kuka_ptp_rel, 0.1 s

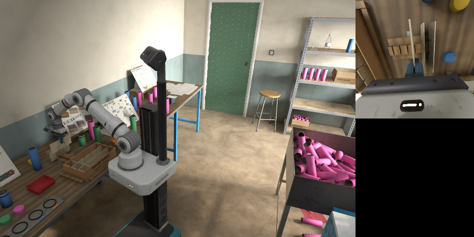R joints 81 52 75 0 53 -93, 159 -651 145, 0 -1 -100, 20 -98 1, 2. Torso joints 590. Base. Camera 837 917 1057, -73 -53 -43, -59 81 1

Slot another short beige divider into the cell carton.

PTP_REL {A1 -0.08, A2 -2.49, A3 3.67, A4 -0.04, A5 -1.26, A6 3.76}
GRIP(0.1)
